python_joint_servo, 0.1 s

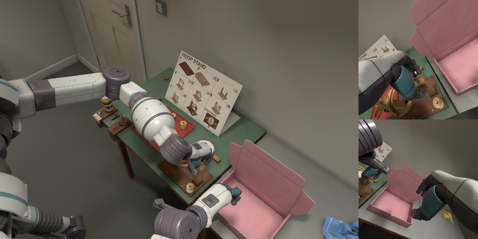R joints 69 78 -49 126 52 -48 34, 666 -324 323, 34 3 -94, 88 34 33, 56, tips 21 20 153, 30 96 155, 6 96 154. L joints 90 19 -85 100 36 -101 98, 711 -59 151, -2 4 -100, -92 -39 0, 49, tips 22 -23 153, 34 -92 154, 9 -93 154. Torso joints 507. Base. Camera 430 -628 1164, 22 62 -75, 93 -36 -3
right.servo_j([1.204, 1.362, -0.850, 2.200, 0.904, -0.840, 0.597])
right.gripper.move(0.056)
right.move_thumb(0.021, 0.020, 0.153)
right.move_index(0.030, 0.096, 0.155)
right.move_middle(0.006, 0.096, 0.154)
left.servo_j([1.578, 0.334, -1.482, 1.745, 0.630, -1.767, 1.707])
left.gripper.move(0.049)
left.move_thumb(0.022, -0.023, 0.153)
left.move_index(0.034, -0.092, 0.154)
left.move_middle(0.009, -0.093, 0.154)
torso.move(0.507)
base.move(0.000, 0.000, 0.000)

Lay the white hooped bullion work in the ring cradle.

right.gripper.move(0.055)
right.move_thumb(0.022, 0.020, 0.153)
left.servo_j([1.582, 0.334, -1.477, 1.748, 0.635, -1.773, 1.704])
left.gripper.move(0.048)
left.move_middle(0.009, -0.092, 0.154)
